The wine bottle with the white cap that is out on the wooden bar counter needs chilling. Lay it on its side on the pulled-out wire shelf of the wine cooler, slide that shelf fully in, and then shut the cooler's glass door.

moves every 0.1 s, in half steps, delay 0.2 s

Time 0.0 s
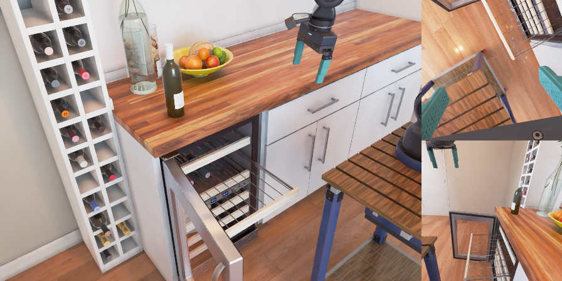C534 R565610496487599506466490594110e692524465

hold
R498500504500498500500
R493498510502494502500
R483496519504486504500
R474494529506478506500
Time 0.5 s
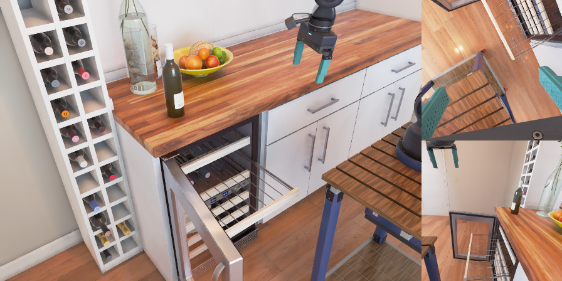C534 R565610496487599506466490594110e692524465

R464494542508470508500
R457492550509462511500
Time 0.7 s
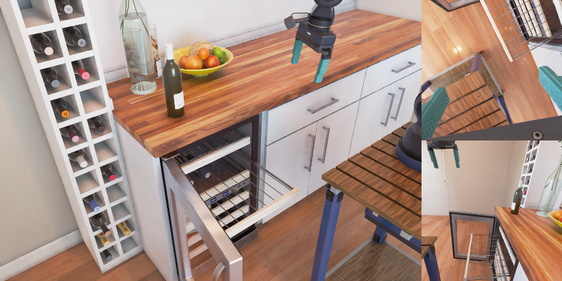C534 R563609499485599507461488591110e690523469

R453492556509460511500
R451494555511458511500
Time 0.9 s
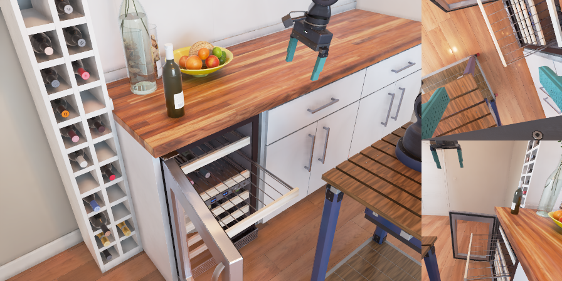C534 R559609503482598507452484586110e689521474

R451496555511458511500
R451496553513460513500
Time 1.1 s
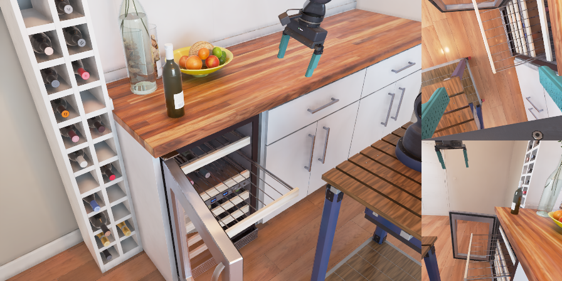C534 R555608508477597508441480579110e686519481

R451496555513460513500
R451498553515460513500
